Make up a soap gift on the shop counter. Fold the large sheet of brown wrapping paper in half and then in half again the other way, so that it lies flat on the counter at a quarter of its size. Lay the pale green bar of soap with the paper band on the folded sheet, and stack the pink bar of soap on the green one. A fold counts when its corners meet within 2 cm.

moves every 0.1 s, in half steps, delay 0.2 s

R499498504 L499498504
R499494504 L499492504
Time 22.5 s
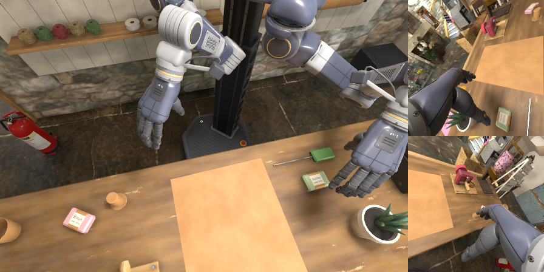C561 R475614318500600500447500415096t515488623i521606624m504606625r487607622l472604602e517615388 L580616292500600500553500585096t515512623i521394624m504394625r487393622l472396602e620621357

R498480502e500480500 L500478502e500482498
R500464502e500466500 L500464502e500466500
R501460504e500462500 L499460504e500462502
R499468504e500468502 L499468506e498468502
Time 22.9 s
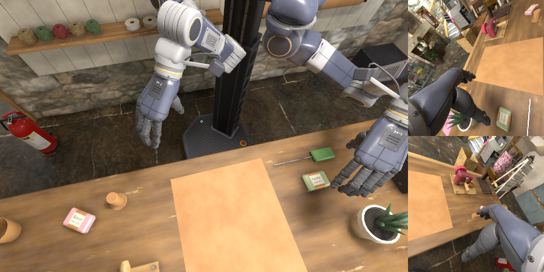C561 R475610318500600500447500415096t515488623i521606624m504606625r487607622l472604602e517611388 L580611292500600500553500585096t515512623i521394624m504394625r487393622l472396602e620617357

R499482504 L499480504e498482502
hold
hold
hold
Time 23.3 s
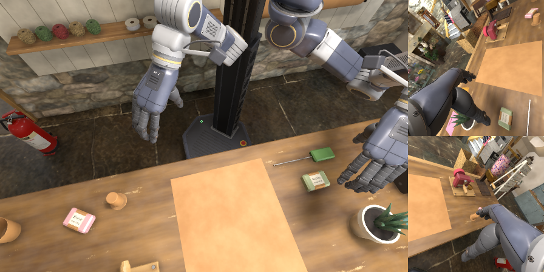C561 R475605318500600500447500415096t515488623i521606624m504606625r487607622l472604602e517607388 L580607292500600500553500585096t515512623i521394624m504394625r487393622l472396602e620613357

hold
hold
Lt509495502i500496498m500499500
Lt540471500i501488494m500489498r500496499l500499500
Lt558440485i504472483m500473493r498485494l497496497
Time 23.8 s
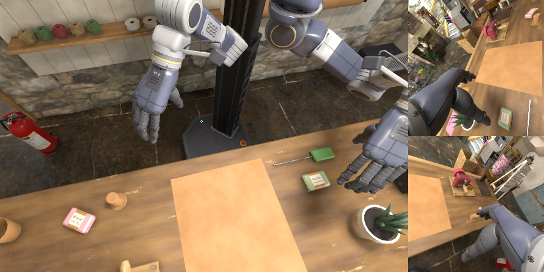C561 R475605318500600500447500415096t515488623i521606624m504606625r487607622l472604602e517607388 L580607292500600500553500585096t517511623i521394624m504394625r487393622l472396602e620613357

Lt546417465i505465474m500466486r497477489l493489491
Lt504414453i505472476m500473485r496474484l490483485
Lt482441465i502487487m500485489l491486487
Li501495494m501490491r498490492
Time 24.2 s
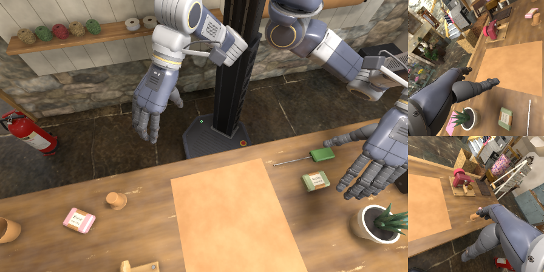C561 R475605318500600500447500415096t515488623i521606624m504606625r487607622l472604602e517606388 L580607292500600500553500585062t580440601i525365607m504362615r485374613l468390599e620613357

Li500497496m501493493r499492492
Rt500501501i500499501m500498500r500498500l500499501 Lt494497499m500495495l499499498
R500504512494496501500t500510501i500490501m500490500r500490500l500493504 L483508505498498500500l499496495
R502514526488490502500t500512501i500487501m500488500r500488500l500492504 L460520506494498503500t498499500i501497496
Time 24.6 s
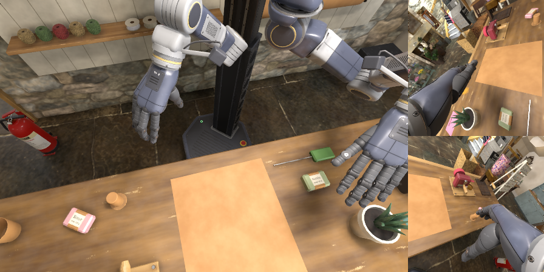C561 R475605318500600500447500415096t515488623i521605624m504606625r487606622l472604602e517606388 L580607292500600500553500585028t557397575i526360601m505348603r482356599l461381590e620613357

R502524540484482502500t500515501i500487500m500488500r500488500l501492504 L439534510490496504500
R503530548478478503500t500513500i500488500m500488500r500488500l501492503 L423544510488494504500
R506536550476476504500t500512500i500488500m500488500r500488500l500492503 L414552509489492506500t501500500
R507540547476476504500t500512500i500488500m500488500r500488500l500491502 L414558507487492506500e467560511
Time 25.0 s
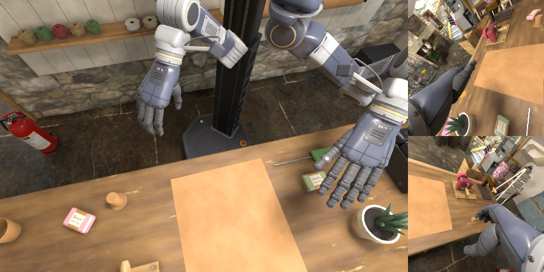C561 R475610324499600490455491411073t515503625i521590625m504592625r488592622l472595607e519613393 L570613293498600495551505586028t556396574i527360601m504347602r482355598l461380588e618618357

R509542545476476504500t500501500i500499500m500496500r500494500l500491501 L420562504487492506500t501500500
R511544545476476504500t500510499i500496499m500498499r500495500l500491500 L424564504487492506500t499500500
R513548543477476506500t500502500i500496500m500495500r500496500l500498500 L425566502485492506500
R512548541477476506500t500503500m500495500l500497500e443588600 L429570499485492506500t499500500
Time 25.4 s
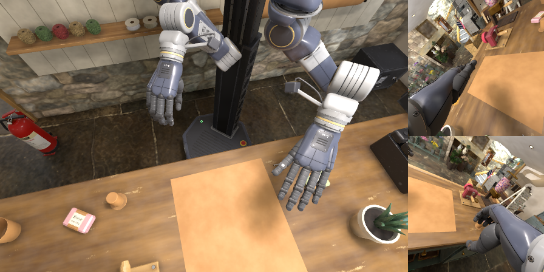C561 R477619333500596472473472408052t515513624i521580625m504581625r488580622l473583610e518631408 L552626293495599486545515588028t557396574i527359601m504347602r482355598l461379588e610631359

R509540533480480503500t500501500m500496500e435572591 L443558499487494506500
R508530525486484500500t501512498i500495499e436554569 L463542498490496504500
R507524519488488502500t500499500i500499500l500501500e434544557 L475536496492496503500
R506520515488490502500t500498500i500501500l500499500e401548552 L477536495494496503500
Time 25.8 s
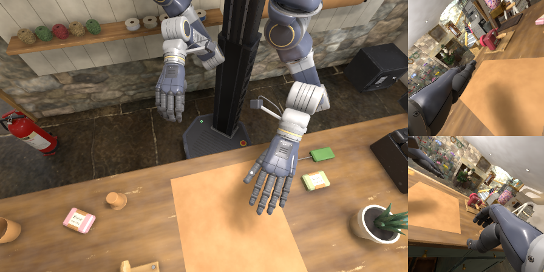C561 R480628340502590456489457410042t515518624i521575625m504576625r488576622l473579610e506649428 L537640292491597476540526588028t555396574i527359601m504347602r482355598l461379588e597646367

R506520515490490502500e352548549 L475534498494496503500
R505524517490490502500e322532550 L475536498492496503500e462524542
R503526520488488502500 L473538496490496504500e470518541
R507528519488488502500 L475538494492496503500e515496518
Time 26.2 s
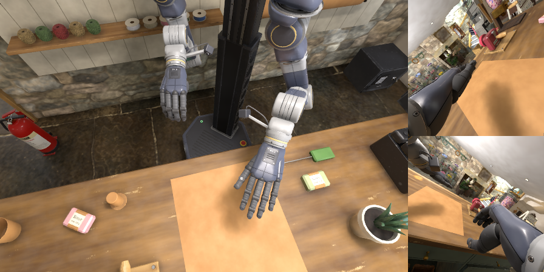C561 R481632342505586449497449414042t515519624i521575625m504576625r488576622l472578610e482660440 L532648290489595471536531588028t555396574i527359601m504347602r482355598l460379588e588653375

R509528519488488502500e362468550 L476540492492496503500e565466488
R511540521484484502500e379452569 L475562486488492504500e572458481
R514552526478480503500e411444591 L471580482487492506500e537476488
R513554530478484501500e468456594 L469578483489494508500e506496497
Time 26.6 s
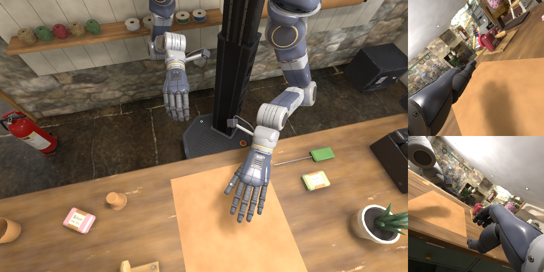C561 R483638346509580441506441420042t515518624i521575625m504576625r488576622l472578610e446658451 L526658287489593464532537587028t555396574i527359601m504347602r482355598l460379588e591652379

R513548528477490497500e518474586 L475568482489494506500e491506497
R516542522479494497500e552486575 L483562482490496504500e488508498
R517536516483496497500 L490544487e491504495
R516528512486496498500 L497528492e496500490
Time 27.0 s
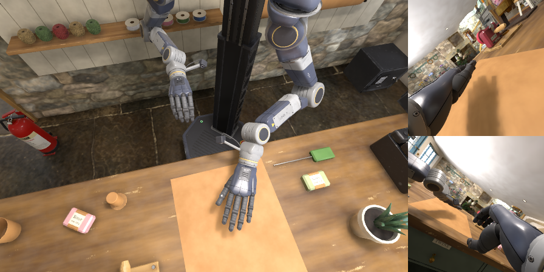C561 R486650351515570430514428432042t515518624i521575625m504576625r488576622l472578610e437649471 L520675282487589456526546585028t555396574i527359601m504347602r482355598l460379588e595650377

R514526510488498498500 L499520494e500498490
R513526508490500498500 L499518494e500498490
R513524508488500498500 L497518494e500498488
R518536509483498497500e592492508 L497520494e502498486
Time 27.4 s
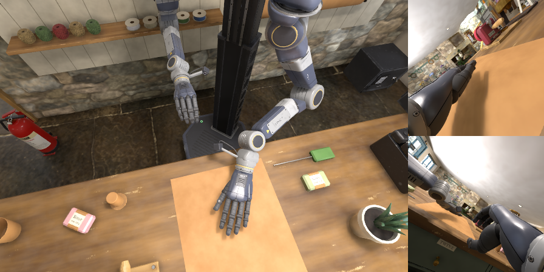C561 R489656353517562423514421440042t515518624i521575625m504576625r488576622l472578610e457647483 L519682280487588455526547584028t555396574i527359601m504347602r482355598l460379588e594650375

R528554510475498494500e584494493 L499522492e503496483
R531560507470500492500 L499520494l500501500e504494485
R527554506475502494500 Le501498492
R521544507479500495500 L500502500
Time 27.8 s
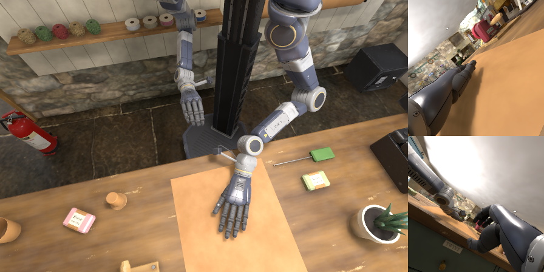C561 R495666355520548415511413453042t515518624i521575625m504576625r488576622l472578610e478646485 L518687278487588455526547584028t555396574i527359600m504347602r482355598l460379588e594649372

R517532505485498496500 Ll499496495
R511522504490500498500
hold
R500502502
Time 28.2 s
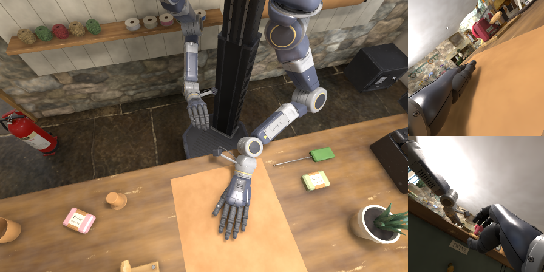C561 R499674355521535409508406466042t515518624i521575625m504576625r488576622l472578610e485648479 L518688278487588455526547584028t555396574i527359600m504347602r482355598l461381589e595649371

hold
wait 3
R501498504 L499496504
hold
hold
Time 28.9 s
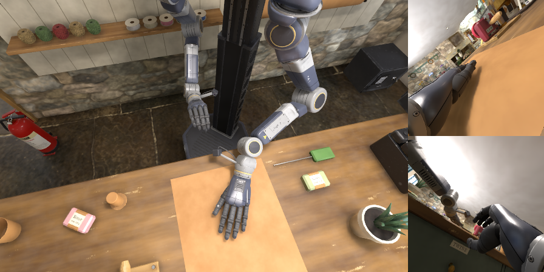C561 R499675355520534408507406467042t515518624i521575625m504576625r488576622l472578610e485649478 L518688278487588455526547584028t555396574i527359600m504347602r482355598l460379588e595649371

hold
L500500502
L500504502e503496495
L500510502e505494491
L500510502e504494489
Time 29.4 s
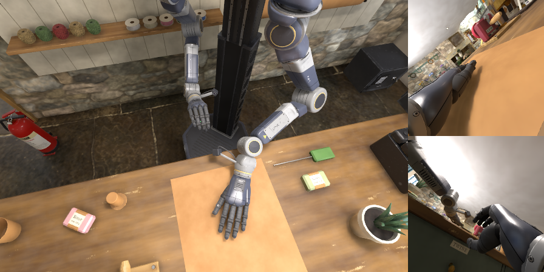C561 R500675355520534408507406467042t515518624i521575625m504576625r488576622l472578610e485649478 L518688278487588455526547584028t555396574i527359600m504347602r482355598l460379588e595649371

L498510502e504494489
L500510502e505494491
L500510502e505496491
L498510502i500498497e504496489
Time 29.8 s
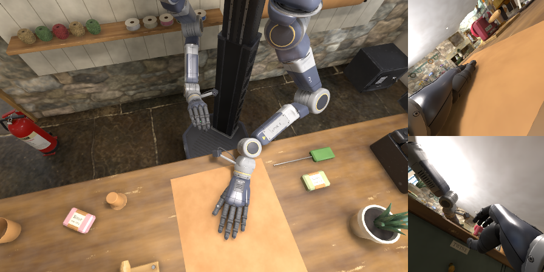C561 R500675355520534408507406467042t515518624i521575625m504576625r488576622l472578610e485649478 L518690278487588455526547584028t555396574i527359600m504347602r482355598l460379588e596648369

L498512502i500498497e503496491
L500498502500500500500t499500500i500499498e499502504
Lt499500500i500499497l500501500
Lt501500500i500497495
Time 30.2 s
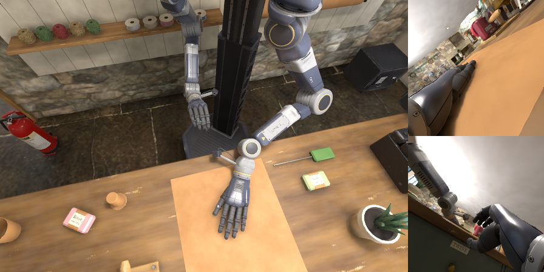C561 R500675356520534408507406467042t515518624i521575625m504576625r488576622l472578610e485649478 L518691278486588455525548584029t554396574i527358599m504347602r482355598l460379588e597647367

Li500498496
Li500499497l500497495
Li500499499l499496494
L498500502i500499499l499496494
L498502502i501498497l499498496
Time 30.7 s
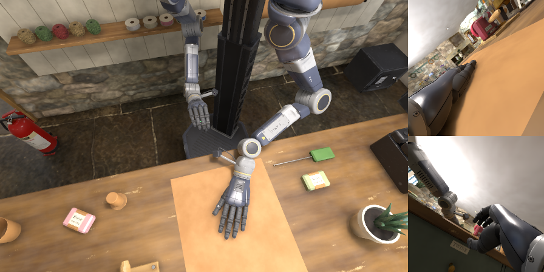C561 R500675355520534408507406467042t515518624i521575625m504576625r488576622l472578610e485649478 L518691278486588454526548584029t555396574i526358599m504347602r482355598l461380588e596647368

L499504508l500501500
L495504521i500499499e508494497
L492504540i500500499l500501500e517484489
L489504560i500499498l500497496e522480488
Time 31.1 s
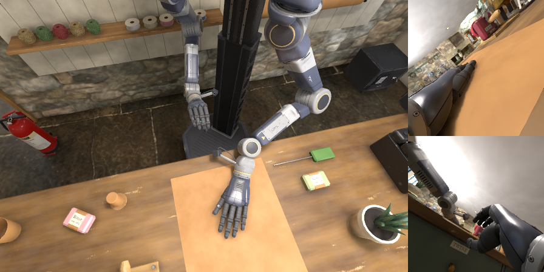C561 R500675355520534408507406467042t515518624i521575625m504576625r488576622l472578610e485649478 L518691279486588454525548584029t555396574i527358599m504347602r482355598l460379588e596647369

L487504573e524476484
L486504577502502500500t501501500l500497495e521476477
L487502573l500500499e516478471
L489502560e507482469
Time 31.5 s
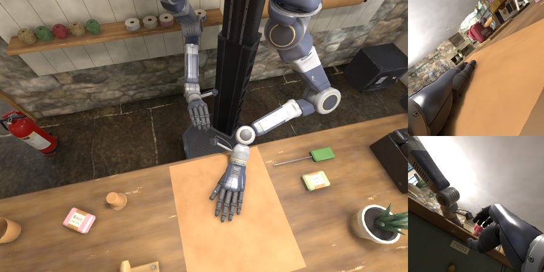C561 R500675355520534408507406467042t515518624i521575625m504576625r488576622l472578610e485649478 L515691292486588455525548584029t555396574i527357597m504347602r482355598l461379587e601643366

L491504546l500501500e500486472
L493504535t502500500l499497496e499490478
L496500525l498497495e499492482
L496488513l498497495e501490482
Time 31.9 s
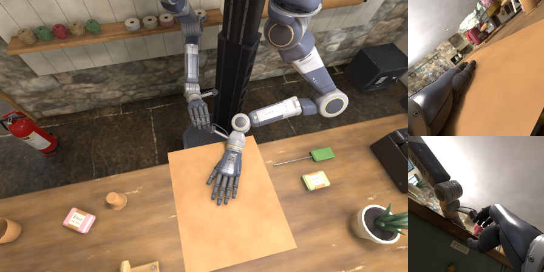C561 R500675356520534408507406467042t515518624i521575625m504576625r488576622l472578610e485649478 L513691304486588455526547584030t555396574i527357597m504347602r482355598l461379588e603639360

L499472504l500500499e505486481
L500452502t499500500
L500450502l501501500
L500470502t499500500l499497496
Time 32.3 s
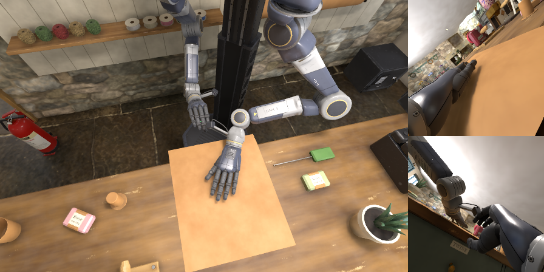C561 R500675355520534408507406467042t515518624i521575625m504576625r488576622l472578610e485649478 L513687306486588455526547584030t557396574i527357597m504347602r482355598l460379588e604636356

Ll499497496
hold
hold
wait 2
Le502506514
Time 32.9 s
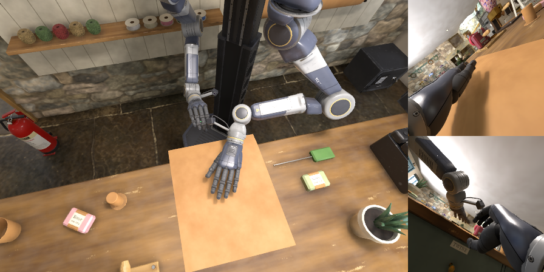C561 R500675355520534408507406467042t515518624i521575625m504576625r488576622l472578610e485649478 L513681306486588455526547584030t556396574i527357597m504347602r482355598l461380589e605635355

Le501514530
Le502518536
R500500498t500504500i500496500m500496500r500495500l500497500 L504490499e502516538
R504502485 L513470492506500497500e510504527
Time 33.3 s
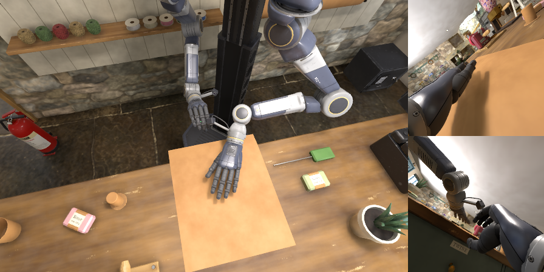C561 R500675355520534408507406467042t515518624i521575625m504576625r488576622l472578610e485649478 L513682306486588455526547584030t556396574i527357597m504347602r482355598l461380588e605637360

R508504472i500496500m500496500r500495500l500496500 L524450484512498496500
R510504462500502500500t500503500i500496500m500496500r500495500l500496500 L537432478516496496500
R511504456t500503500i500496500m500496500r500495500l500496500 L545422475519496495500
R511502454i500496500m500496500r500495500l500496500 L549420476521498495500
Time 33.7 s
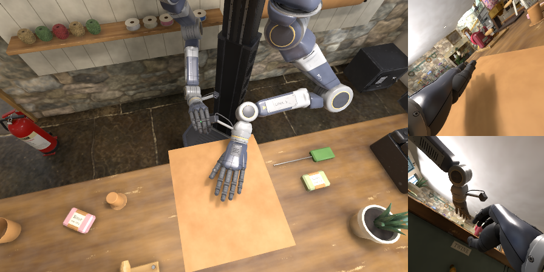C561 R501675351520534408507406467034t515522624i521571625m504571625r488571622l472574610e484651475 L517674304488591460526541587030t556396574i527357597m504347602r482355598l461380588e607637363

R508500458t500503500i500496500m500496500r500495500l500495500 L553424478521498493500
R507500467t500503500i500496500m500496500r500495500l500495500 L557428477521496493500e536420468
R506500475t500503500i500496500m500496500r500495500l500494500 L561434476523496494500
R503498481t500503500i500496500m500496500r500495500l500494500 L567442477525496494500
